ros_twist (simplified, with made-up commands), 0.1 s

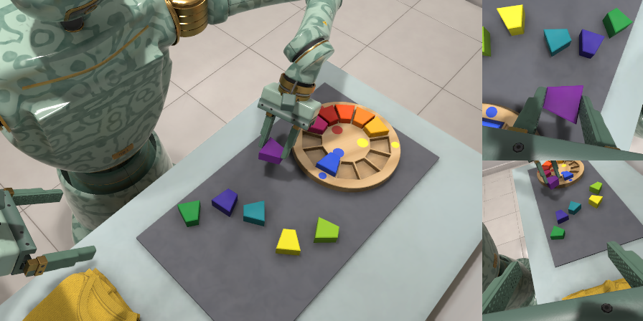R 444 -187 1012, 8 77 -63, 100 -6 5, 110. L 465 219 868, 15 -47 -87, -95 -31 0, 43. Base. Camera 825 -171 1600, -43 36 -83, 64 77 0

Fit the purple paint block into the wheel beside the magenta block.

right_twist: {linear: {x: 0.000, y: 0.000, z: 0.000}, angular: {x: 0.00, y: 0.00, z: 0.00}}
right_gripper: {position: 0.110}
left_twist: {linear: {x: 0.004, y: 0.209, z: -0.002}, angular: {x: -0.01, y: 0.02, z: 0.70}}
left_gripper: {position: 0.035}
cmd_vel: {linear: {x: 0.000, y: 0.000}, angular: {z: 0.00}}
